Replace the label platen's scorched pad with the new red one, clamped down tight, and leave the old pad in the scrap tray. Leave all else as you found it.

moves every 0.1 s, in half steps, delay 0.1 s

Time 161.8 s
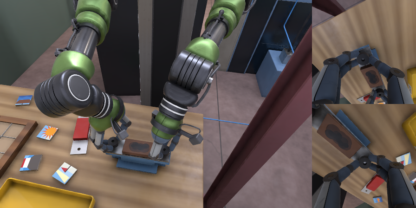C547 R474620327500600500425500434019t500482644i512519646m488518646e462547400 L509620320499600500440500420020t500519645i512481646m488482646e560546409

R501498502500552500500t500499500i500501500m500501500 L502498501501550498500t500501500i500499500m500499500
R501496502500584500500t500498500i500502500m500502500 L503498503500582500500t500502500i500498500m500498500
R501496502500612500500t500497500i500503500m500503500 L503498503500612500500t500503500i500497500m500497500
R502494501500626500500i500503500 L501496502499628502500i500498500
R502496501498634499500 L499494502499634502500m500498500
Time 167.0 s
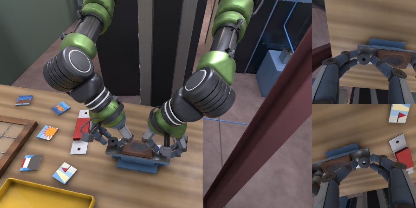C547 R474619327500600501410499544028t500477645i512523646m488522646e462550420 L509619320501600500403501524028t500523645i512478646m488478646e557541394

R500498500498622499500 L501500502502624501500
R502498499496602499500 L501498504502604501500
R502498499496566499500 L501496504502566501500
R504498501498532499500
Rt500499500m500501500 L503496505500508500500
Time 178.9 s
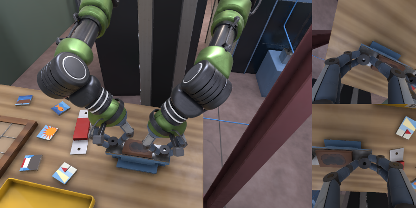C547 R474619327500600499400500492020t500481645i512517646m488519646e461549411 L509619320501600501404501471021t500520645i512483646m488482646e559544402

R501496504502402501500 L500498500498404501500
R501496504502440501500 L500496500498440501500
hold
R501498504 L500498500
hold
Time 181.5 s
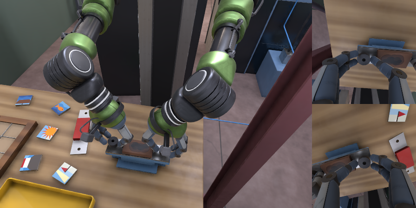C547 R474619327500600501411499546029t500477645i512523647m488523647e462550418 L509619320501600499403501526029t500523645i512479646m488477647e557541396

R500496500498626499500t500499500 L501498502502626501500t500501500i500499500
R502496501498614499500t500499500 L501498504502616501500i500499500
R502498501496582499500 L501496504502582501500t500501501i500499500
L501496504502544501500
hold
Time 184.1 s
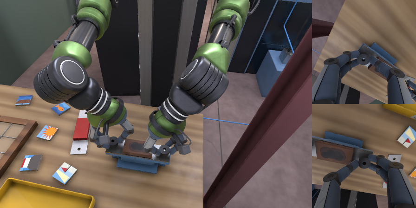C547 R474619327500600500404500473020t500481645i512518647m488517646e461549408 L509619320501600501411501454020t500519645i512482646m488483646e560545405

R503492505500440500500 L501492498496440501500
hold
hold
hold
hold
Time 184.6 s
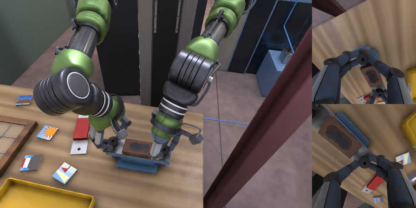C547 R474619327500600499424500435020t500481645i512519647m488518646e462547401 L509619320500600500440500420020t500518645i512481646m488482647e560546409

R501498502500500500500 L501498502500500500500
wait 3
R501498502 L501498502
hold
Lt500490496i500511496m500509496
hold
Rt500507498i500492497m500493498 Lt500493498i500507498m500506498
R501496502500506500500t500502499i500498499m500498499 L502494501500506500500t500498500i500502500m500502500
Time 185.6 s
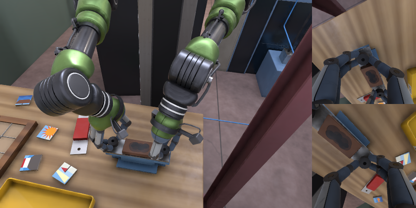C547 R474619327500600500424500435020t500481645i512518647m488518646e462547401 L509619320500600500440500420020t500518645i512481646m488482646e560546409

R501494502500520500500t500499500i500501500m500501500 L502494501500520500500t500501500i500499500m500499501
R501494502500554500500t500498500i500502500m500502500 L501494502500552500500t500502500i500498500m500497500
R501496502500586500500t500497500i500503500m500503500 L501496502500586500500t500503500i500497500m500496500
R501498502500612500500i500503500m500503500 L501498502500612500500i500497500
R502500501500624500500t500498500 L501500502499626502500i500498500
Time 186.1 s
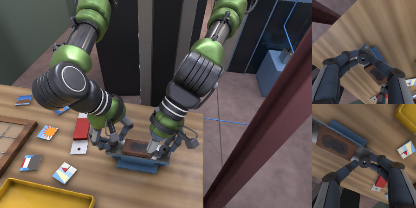C547 R474619327500600500407500463026t500478645i512521647m488520647e461548404 L509619320501600500418501443026t500522645i512478647m488478647e560546408

R502500501500632500500t500499500i500502500m500502500 L501500502499634502500t500501499
R500500500500634500500 L499500502499636502500
R502498501498636499500t500499500m500501500 L499498502501636502500
R499500502498634499500 L499498502502636501500
R501498502498630499500 L501498504502630501500t500501501
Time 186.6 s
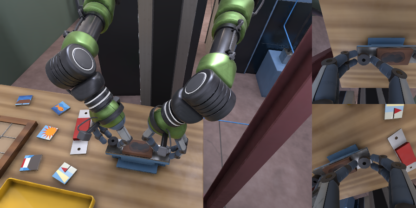C547 R473619326499600501416499555030t500476645i512524647m488523647e462550420 L509619320501600499406501535029t500523645i512477647m488477647e557540394

R501500502498622499500 L501498504502622501500
R502498499496600499500 L503498505502600501500
R502498499496562499500 L501496504502562501500
hold
Lt500501500m500499500
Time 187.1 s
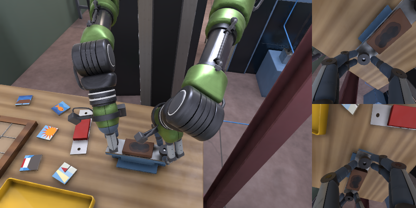C547 R473619326501600500473500596030t500476645i512524647m488523647e462550429 L509619321500600500454500589030t500524645i512477647m488477647e549530379

hold
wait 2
Rt500502501i500496500m500497500 L502498501t500497500i500504500m500504500
R501498502500498500500t500504501i500494500m500495500 L502498501500498500500t500495500i500505500m500505500
R501498502500496500500t500504500m500495500 L502498501500496500500t500495500i500505500m500505500
R501498502500492500500t500502500i500498500m500499500 L501498502500492500500t500499500i500501500m500501500
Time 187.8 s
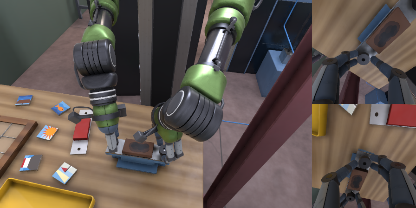C547 R473619326500600500474500597027t500477646i512521647m488521647e462550429 L509619321500600500455500589027t500523646i512479647m488479647e548529378

R501498502500486500500t500505498i500496498m500497499 L501498502498486499500t500496499i500502499m500502499
R501498502500476500500t500510496i500493497m500493497 L501498502498476499500t500491497i500506498m500506498
R501498502500448500500t500513495i500490497m500490497 L501498502498448499500t500487495i500509497m500509497
R503498503500416500500i500491497 L502498501499416502500m500509497
R503498503500390500500t500512496 L502498501499390502500t500488496i500509498m500510497
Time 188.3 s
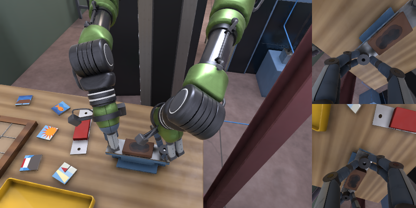C547 R473619326500600500461500592021t500480645i512517646m488519646e462550428 L509619320501600500442501582021t500520645i512483646m488481646e550531381

R503498503498376499500m500491497 L502498501499376502500
R503496503498370499500 L502498501500370500500i500508497
R501496502498366499500 L502496501498368501500m500510497
R501496502500366500500 L502496501498368501500
R501494504500368500500 L501494502498368501500
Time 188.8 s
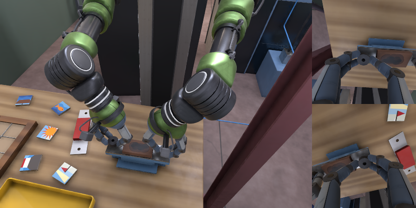C547 R474619327500600500405500530020t500480645i512517646m488519646e462550418 L509619320501600501400501509020t500520645i512483646m488481646e557542396

R503494505500372500500 L502494501498372501500
R503494503502378501500 L500494500498378501500
R501494502502404499500 L498496499498404501500
R501496502502442499500 L498496499498440501500
hold
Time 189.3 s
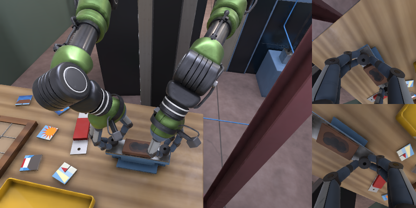C547 R474618327500600499417500444020t500481645i512517646m488519646e461547403 L509618320501600500431501428020t500519645i512483646m488481646e560546408

hold
R501498502
hold
R501496502 L501496502
R501484502500508500500m500489496 L501482502
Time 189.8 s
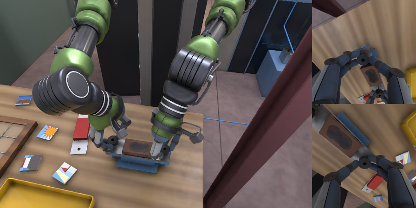C547 R474618327501600500424500435020t500481645i512518646m488519646e462547401 L509618320500600500440500420020t500519645i512482646m488481646e560546409

R502472507500516500500 L506468502500506500500
R502468530500520500500 L523466498502522501500
R500476558500516500500 L545476496502542501500
R499504591500502500500 L567504492502562501500
R500534610500490500500 L580528489500574500500
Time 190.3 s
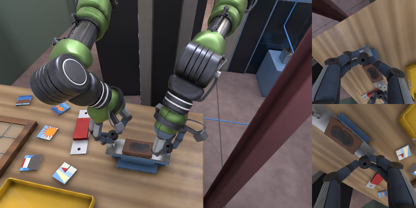C547 R474614331501600500418501442020t500481645i512517646m488519646e461548407 L512614319500600500432500427020t500519645i512483646m488481646e561547410

R499560606500482500500 L578554489499572502500
R499570583499484502500 L567568490499562502500
R500572552499488502500 L546574492499544502500
R501568527 L526572495500526500500
R501558513 L511562499
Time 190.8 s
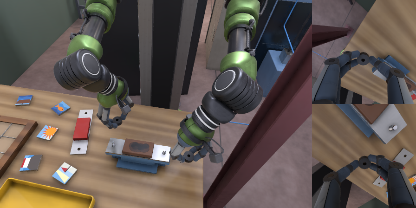C547 R473625349500600500423500436020t500481645i512517646m488519646e462550422 L527624317500600500406500465020t500519645i512483646m488481646e564545404

R499546504 L504550501
R499528504 L501530504
L501514502498500499500
R501502502
hold
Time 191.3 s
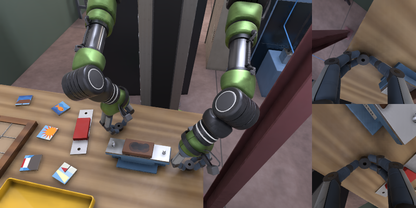C547 R473634351500600500424500435020t500481645i512517646m488519646e462550421 L528634316500600500405500470020t500519645i512483646m488481646e564544399

Li500509497m500511496
L499498502
Rt500505498i500496498m500494498
R499500502t500499500i500499500m500499500
Rt500499500i500502500m500502500
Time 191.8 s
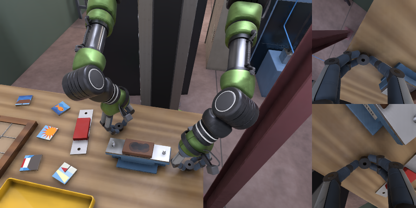C547 R473634351500600500424500435020t500481645i512518646m488519646e462550421 L528634316500600500405500470020t500519645i512483646m488481646e564544399

Rt500498500i500503500m500503500
Rt500497500i500504500m500504500
Rt500494500i500507500m500506500
hold
hold
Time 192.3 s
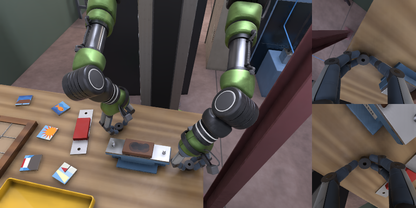C547 R473634351500600500424500435029t500476645i512522646m488523646e462550421 L528634317500600500405500470020t500519645i512483646m488481646e564544399

hold
hold
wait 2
R501480502500504500500t500491500i500509500m500509500
R502460501500510500500t500483500i500518500m500517500
R502432501498518499500t500475500i500525500m500525500
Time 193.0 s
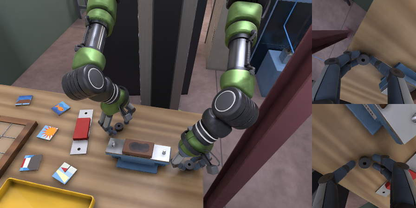C547 R473633351500600500423500436044t500469645i512530646m488530647e462550421 L528634316500600500405500470020t500519645i512483646m488481646e564544399

R505414497496524499500t500479500i500522500m500522500
R519406483488538497500
R537410467478550496500t500494500
R557434446467560493500
R572460431457566492500
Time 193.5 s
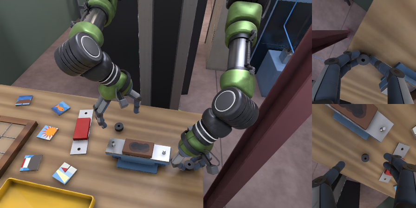C547 R477616347500600492410497457092t500445645i512554647m488554647e462550429 L528634317500600500405500470020t500519645i512483646m488481646e564544399

R577480426454564493500
R572488431456560494500
R557492446464546494500
R543494460473534494500
R525496478482518497500
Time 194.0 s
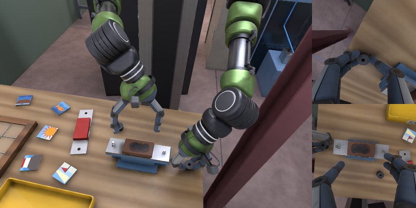C547 R491611332495593465400494499093t500444645i512554647m488555647e460550436 L528634317500600500405500470020t500519645i512483646m488481646e564544399

hold
R502500501496502499500
hold
R499500502
hold
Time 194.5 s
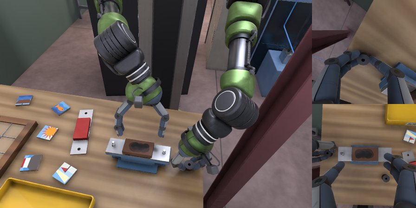C547 R493611330494591460400496505093t500444645i512554647m488555647e459549437 L528634316500600500405500470020t500519645i512483646m488481646e564544399

R501500496
R498504487
R497512474
R493524465
R495534465499498502500
R496538478
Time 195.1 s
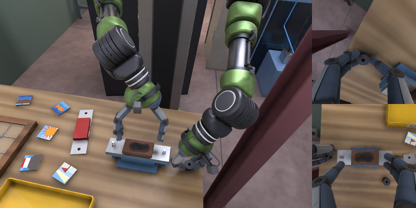C547 R492613326494591460400496505093t500444645i512554647m488555647e460550433 L528634317500600500405500470020t500519645i512483646m488481646e564544399

R499536489
R500530500
R499522502
hold
hold
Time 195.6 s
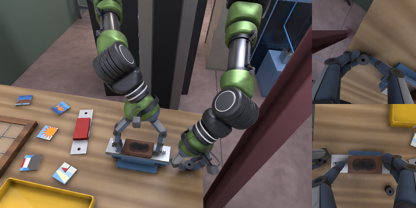C547 R492621323494591460400495504093t500444645i512554647m488555647e461550429 L528634316500600500405500470020t500519645i512483646m488481646e564544399

hold
hold
Rt500515500m500481500
Rt500522500m500476500
Rt500520500m500479500
Rt500510500m499483500
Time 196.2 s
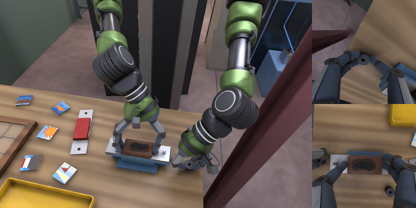C547 R492621323494591460400495504081t500453646i512554647m488549647e461550429 L528634317500600500405500470020t500519645i512483646m488481646e564544399

Rm499482500
Rm499482500
Lt500490497m500512496
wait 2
R501488502
R501472502
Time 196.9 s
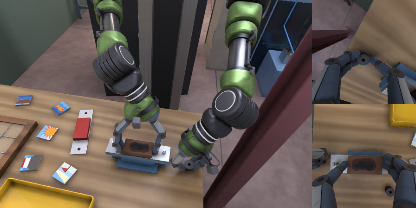C547 R492621323494591460400495504081t500454646i512554647m488549647e461550429 L528634317500600500405500470021t500519645i512483646m488481646e564544399

R500452500
R494440498
R480434490
R460434478
R431450457
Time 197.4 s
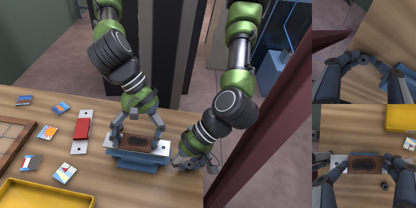C547 R490611322494591460400495504081t500453646i512554647m488548647e461550430 L528634317500600500405500470021t500519645i512483646m488481646e564544399

R403470439500502500500
R383492427
R372504424
R368508423
R368508423499502502500
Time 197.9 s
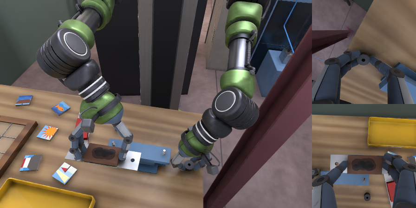C547 R469607308494591460400496505081t500453646i512554647m488549647e462550420 L528634316500600500405500470021t500519645i512483646m488481646e564544399

R369506421
R372508422499504502500
R383516429
R399528440
R429540459
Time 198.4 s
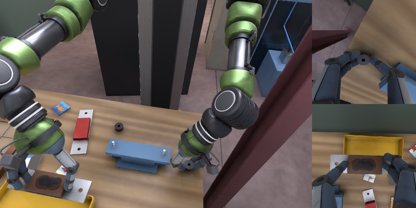C547 R442610292493591460400495506081t500453646i512554647m488549647e454546399 L528634316500600500405500470021t500519645i512483646m488481646e564544399

R458546478
R485546494
R498538501
R503524503
R503510503
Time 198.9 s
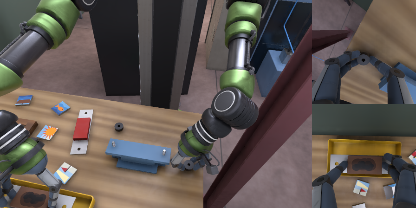C547 R434620287493591460400495507081t500453646i512554647m488548647e449542389 L528634316500600500405500470021t500519645i512483646m488481646e564544399

hold
hold
hold
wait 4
R503504503
R505514504502500501500
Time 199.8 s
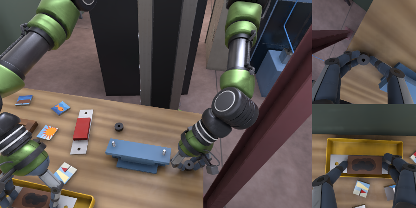C547 R434621287493591460400495507081t500453646i512554647m488548647e449542389 L528634316500600500405500470021t500519645i512483646m488481646e564544399

R505528504
R505536504
R503540503
R503536503
R501530502499500502500
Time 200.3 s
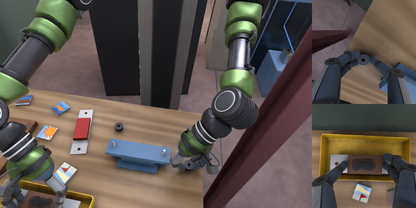C547 R435628288492592461400495507081t500453646i512554647m488548647e448540386 L528634316500600500405500470021t500519645i512483646m488481646e564544399

R501522502
R501514504
R501504502
hold
hold
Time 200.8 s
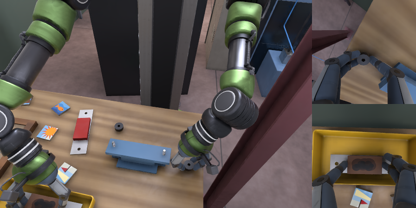C547 R435632288492592461400494507081t500453646i512554647m488549647e447539383 L528634316500600500405500470021t500519645i512483646m488481646e564544399

R501498502t500507500m500487500
R501494502t500502500m500496500
R501480502t500499500i500501500m500501500
R501462504500502500500t500498500i500503500m500502500
R504438516499510496500t500497500i500504500m500503500
R506424537498520491500t500497500m500503500
R510432574498540485500t500494500i500499500
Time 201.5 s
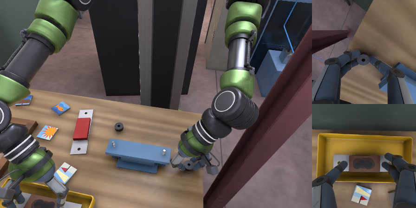C547 R434627288492592461400495508085t500451646i512556647m488551648e448541387 L528634316500600500405500470021t500519645i512483646m488481646e564544399

R515452606496558478500i500497500m500502499
R519478630497572474500t500496500
R521494639498580477500m500501499
R520504641501584484500
R523512640507586491500m500501500
